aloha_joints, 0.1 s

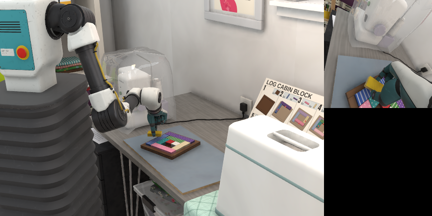R joints -16 20 106 21 -52 -3, 360 -307 74, 0 1 -100, 99 14 0, 14, tips 15 27 124, 16 67 125, 6 45 63, -10 42 56, -22 42 51. Torso joints 448. Base. Camera -1312 -894 841, 89 29 -35, 29 -95 -5
[-0.287, 0.347, 1.853, 0.372, -0.903, -0.054, 0.14, 0.015, 0.027, 0.124, 0.016, 0.067, 0.125, 0.006, 0.045, 0.063, -0.010, 0.042, 0.056, -0.022, 0.042, 0.051, 0.448, 0.000, 0.000, 0.000]

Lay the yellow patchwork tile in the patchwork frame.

[-0.357, 0.361, 1.854, 0.148, -0.855, 0.320, 0.00, 0.016, 0.037, 0.121, 0.017, 0.056, 0.123, 0.006, 0.045, 0.063, -0.010, 0.043, 0.056, -0.021, 0.041, 0.051, 0.448, 0.000, 0.000, 0.000]
